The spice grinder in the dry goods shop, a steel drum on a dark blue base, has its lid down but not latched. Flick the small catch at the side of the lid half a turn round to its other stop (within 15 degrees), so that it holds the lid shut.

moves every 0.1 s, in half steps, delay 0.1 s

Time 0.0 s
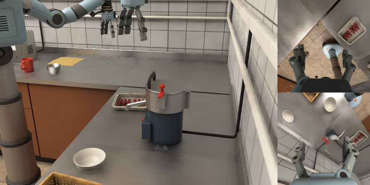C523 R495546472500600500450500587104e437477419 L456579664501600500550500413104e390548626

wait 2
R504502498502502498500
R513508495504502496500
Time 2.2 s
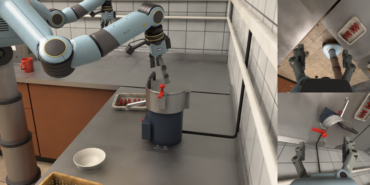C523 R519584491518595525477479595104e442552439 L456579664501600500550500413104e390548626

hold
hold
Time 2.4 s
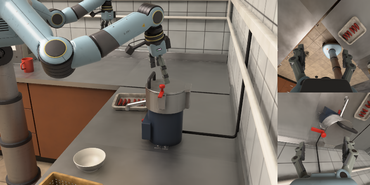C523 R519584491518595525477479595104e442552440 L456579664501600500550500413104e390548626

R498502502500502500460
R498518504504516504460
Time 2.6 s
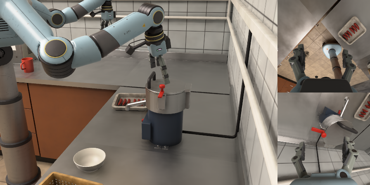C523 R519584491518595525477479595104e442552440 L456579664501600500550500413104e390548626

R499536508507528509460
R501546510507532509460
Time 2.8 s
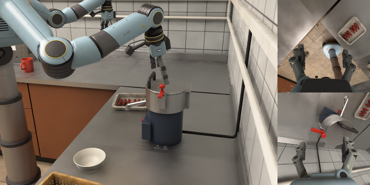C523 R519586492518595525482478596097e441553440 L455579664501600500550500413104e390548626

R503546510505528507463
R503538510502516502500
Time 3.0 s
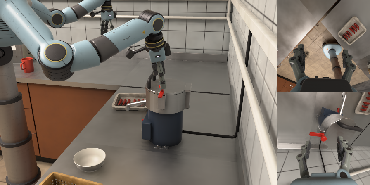C523 R519591493518595525495475597071e440555442 L456579664501600500550500413104e390548626

R503530508500506500460
R504520504500502500464
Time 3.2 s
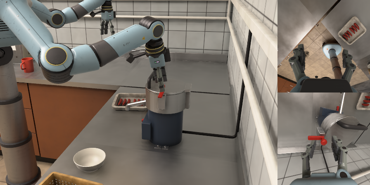C523 R519596494518595525502474597048e439558444 L456579664501600500550500413104e390548626

R502512502
hold
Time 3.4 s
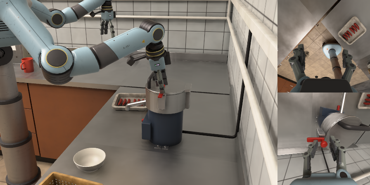C523 R520598494518595525503474597031e439559446 L455579664501600500550500413104e390548626

R500506502
hold
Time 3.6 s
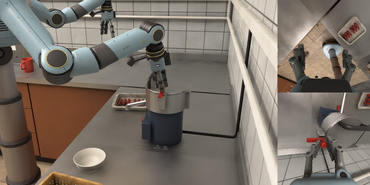C523 R520598495518595525503474597018e439559446 L455579664501600500550500413104e390548626

R500506502500500500492
R500506500500498500500
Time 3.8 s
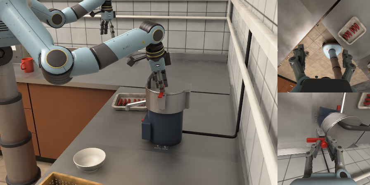C523 R520598495518595525503474596018e439559446 L455579664501600500550500413104e390548626

R500506500496484498500
R500506500493468491500
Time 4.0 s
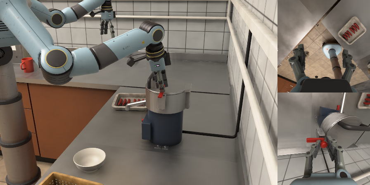C523 R520598495519595525503474596017e439559446 L455579664501600500550500413104e390548626

R500506502487442485500
R500504502480416478500
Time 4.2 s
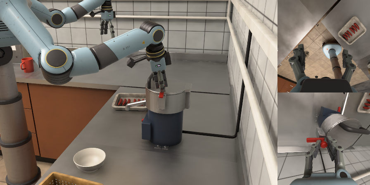C523 R520598495518595526495475597017e439559445 L455579664501600500550500413104e390548626

R500504502478406474500
R500504502478404474500
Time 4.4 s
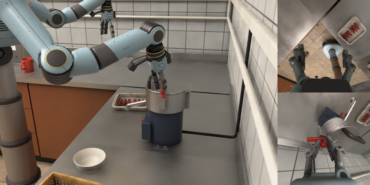C523 R520599495518595526460483590017e439559446 L455579664501600500550500413104e390548626

R500502502480404474500
R498500502480404472504
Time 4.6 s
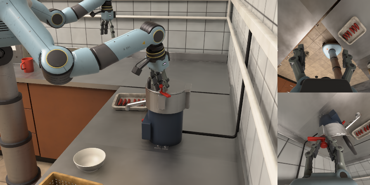C523 R520599495518595525430494571017e439560446 L456579664501600500550500413104e390548626

R498500502480404472500
R498498502480404472500
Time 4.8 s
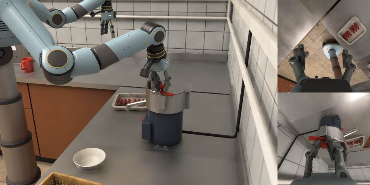C523 R520599495517595526409505542017e439560446 L456579664501600500550500413104e390548626

R498498502480404472500
R498498500483404470490
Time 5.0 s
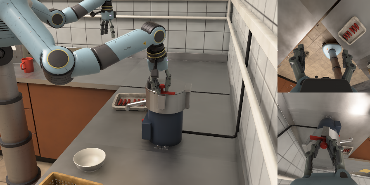C523 R520599495516595525401515507018e440560447 L456579664500600500550500413104e390548626

R498498500483404468500
R500498500485412470500
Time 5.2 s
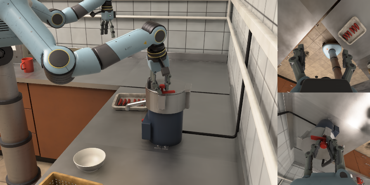C523 R520599495515596525407523471019e440560448 L456579664501600500550500413104e390548626

R500498500492444479500
hold
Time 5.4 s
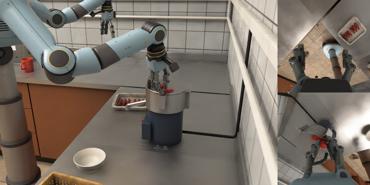C523 R520599495515596524425527440018e440560448 L456579664501600500550500413104e390548626

R500500500505496494492
hold
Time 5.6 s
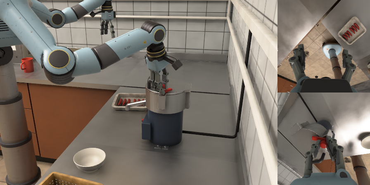C523 R520599495516596523431528434018e440560448 L456579664501600500550500413104e390548626

R500500498
hold
hold
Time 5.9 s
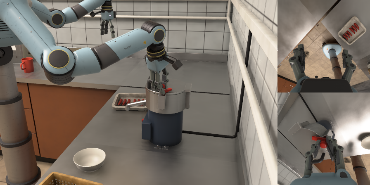C523 R520599495516596524431528433018e440560448 L456579664501600500550500413104e390548626

hold
R500496498502502496530
R498490496
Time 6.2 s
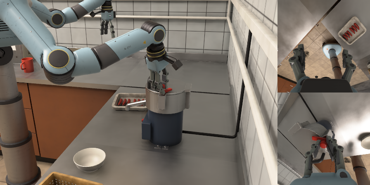C523 R520599495516596524431528433018e440560448 L456579664501600500550500413104e390548626

R496482496
R493472493502500498540
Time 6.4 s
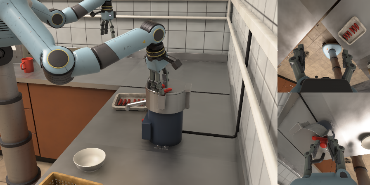C523 R520598494517596524431529434032e439560447 L456579664501600500550500413104e390548626

R489450487502500498529
R486430483502498500536
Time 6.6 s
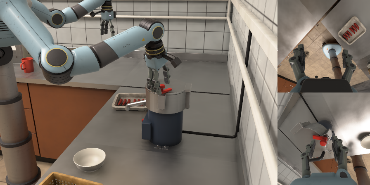C523 R519595494518595524431530434059e439558444 L456579664501600500550500413104e390548626

R484426480
R486432483
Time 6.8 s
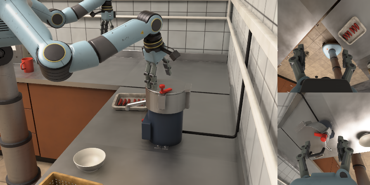C523 R518588492518595525432531434088e440553439 L456579664500600500550500413104e390548626

R489450489
R493470493
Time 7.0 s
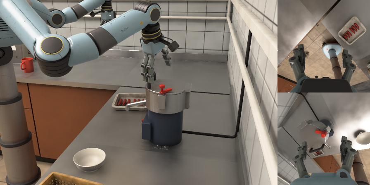C523 R516580490518595525432531434095e441548435 L455579664501600500550500413104e390548626

R496486498
hold
